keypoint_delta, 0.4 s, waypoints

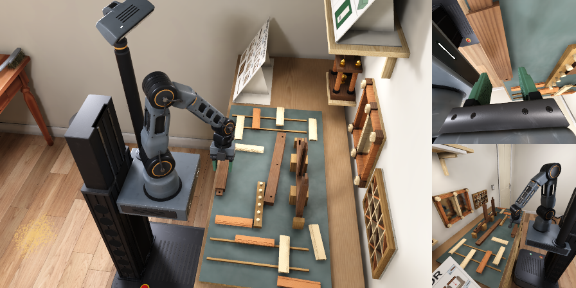R -11 1238 1068, -2 95 -32, 99 -3 -17, 52. Base. Camera 1322, -2 72 70, 100 3 0

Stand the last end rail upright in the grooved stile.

R501549504492495494493500497 B500500500
